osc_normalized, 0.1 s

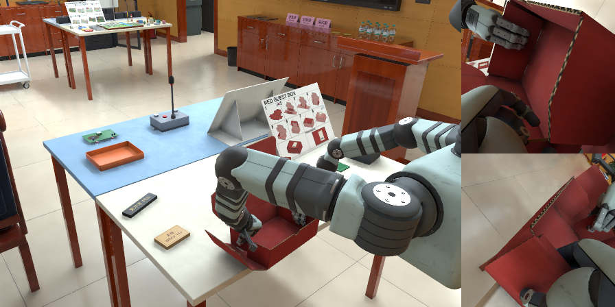R 526 -108 817, 0 0 -100, -12 99 0, 12, tips 13 35 103, 17 60 105, 3 61 104, -11 61 102. L 549 126 825, 32 1 -95, -20 98 -6, 17, tips 14 -18 90, 14 -58 92, 5 -37 62, -8 -34 55. Base. Camera -233 752 1629, 73 -52 -45, -57 -82 2

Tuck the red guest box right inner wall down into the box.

[0.000, 0.000, 0.000, 0.000, 0.000, 0.000, 0.99, 0.000, 0.000, 0.000, 0.000, 0.000, 0.000, 0.000, 0.000, 0.000, 0.000, 0.000, 0.000, -0.006, -0.006, 0.000, 0.000, 0.000, 0.000, 0.58, 0.000, 0.000, 0.000, 0.000, 0.000, 0.000, 0.000, 0.000, 0.000, 0.000, 0.000, 0.000, 0.000, 0.000, 0.000]
